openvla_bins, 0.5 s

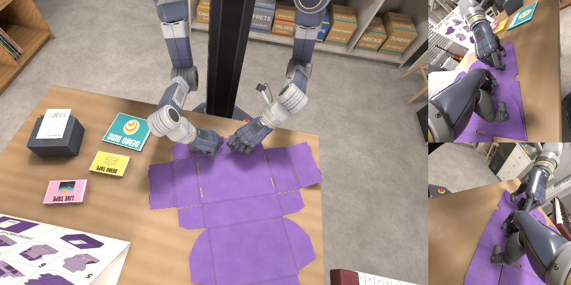R -30 24 815, -4 52 86, 99 -12 12, 25, tips 16 19 106, 16 74 107, 6 43 74, -10 40 66, -21 40 59. L 92 12 818, -15 55 82, 86 -34 38, 25, tips 16 -20 106, 16 -76 108, 6 -44 74, -10 -40 66, -21 -39 60. Base. Camera 1475, 5 -50 -86

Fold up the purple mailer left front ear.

128 125 119 128 128 129 94 128 127 128 128 129 128 128 128 128 128 128 128 128 128 128 171 126 97 133 144 131 71 126 128 128 128 128 128 128 128 128 128 128 128 128 128 128 128 128 128
